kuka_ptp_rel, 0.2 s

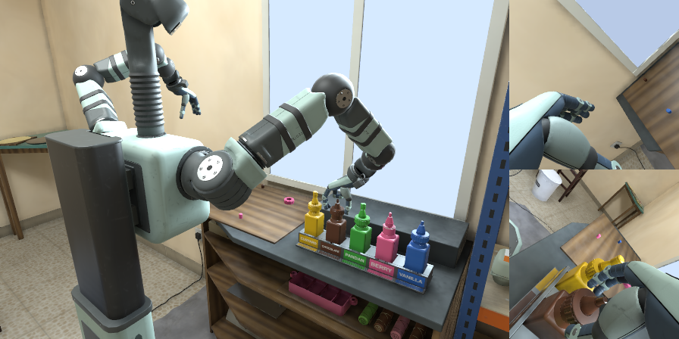R joints 133 25 -14 89 -44 -48 -83, 483 -276 154, -1 0 -100, 4 100 0, 51, tips 13 7 104, 20 71 105, 5 71 105, -8 34 55. L joints 170 53 47 109 81 -17 -35, 441 331 394, 0 0 -100, -99 -17 0, 81, tips 13 10 103, 18 -89 104, 3 -89 105, -11 -90 102. Torso joints 702. Base. Camera -377 -681 593, 72 61 -32, 64 -77 -2

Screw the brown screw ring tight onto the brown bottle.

R: PTP_REL {A1 -0.11, A2 -0.01, A3 0.03, A4 -0.02, A5 0.01, A6 0.08, A7 -0.03}
R: GRIP(41.6)
R: SET_thumb({thumb_x 0.1, thumb_y 5.9, thumb_z 0.0})
R: SET_index({index_x 0.0, index_y -4.5, index_z 0.0})
R: SET_middle({middle_x 0.0, middle_y -5.5, middle_z 0.0})
